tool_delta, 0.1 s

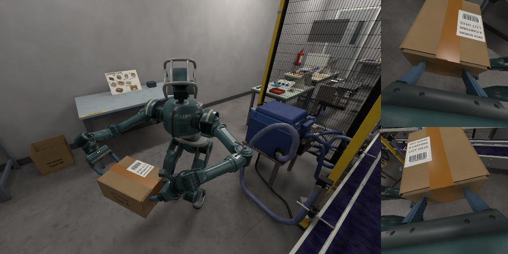R -411 609 595, 68 66 -33, -44 0 -90, 90. L -143 610 465, -67 66 33, 44 0 90, 90. Base. Camera 1503, 0 51 86, 100 0 0

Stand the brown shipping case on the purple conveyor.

R509498505500503499499 L510501504501503500499 B503506514
